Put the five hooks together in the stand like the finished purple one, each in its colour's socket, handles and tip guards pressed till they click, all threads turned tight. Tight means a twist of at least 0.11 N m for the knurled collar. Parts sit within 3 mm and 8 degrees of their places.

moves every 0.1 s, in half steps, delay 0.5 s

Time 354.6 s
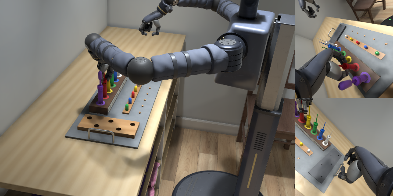C530 R509654683500600500400500498011t517528606i518566608m506544574r490540566l479539559e601618727 L460675596484599495471490405023t514472624i523434624m506433625r490457556l478458551e501623512

L500500503500414500500e492534520
L497500502500404500500e487544534
L496500501500392500500
L496500501498386501500
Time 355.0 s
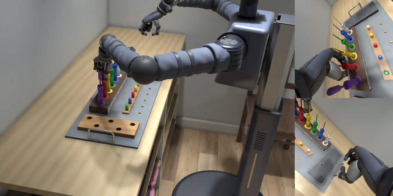C530 R509654683500600500400500498011t517528606i518566608m506544574r490540566l479539559e601618727 L460675596490599487535491407023t514472624i523434624m506433625r490457556l478458551e503619507

L497500500497386500500e476494579
L499500498497422500500
L500500500498468501500
hold
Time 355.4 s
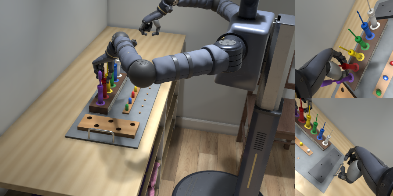C530 R509654683500600500400500498011t517528606i518566608m506544574r490540566l479539559e601618727 L460675597502599484588491453023t514472624i523435624m506433625r490457556l478458551e501626514

hold
L502500499499502498500t501498500i501499501m500502500r500502507l501502506
L500498500499506498500t501496500i501497501m500505500r500502510l501503509
L500498500500512500500m500502500
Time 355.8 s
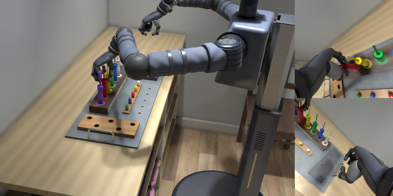C530 R509654683500600500400500498011t517528606i518566608m506544574r490540566l479539559e601618727 L460675597510599487599491508023t514472624i523435624m506433625r490457556l478458551e497625525

L502500499500524500500t500501500i500499500e503492483
L503500498500560500500t500495499i499504500m500503499l500499500
L502500499502598499500t501489497i499507499m500506498r500500497l500500497
L503500498502612499500t501487496i499507498m500506497l501500497e524496431
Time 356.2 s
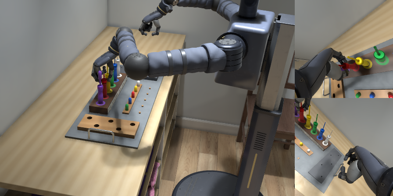C530 R509654683500600500400500498011t517528606i518566608m506544574r490540566l479539559e601618727 L460675597510599486599491506021t515470624i524433625m506435625r490459562l479460556e497625525

L504500499503612500500t501487496i499507498m500506497r500500497l501500497e522480442
L503500500503602500500t500488496r500500497l501499497e515462460
L502500499503590500500
L502498499500584500500r500500497l500500498
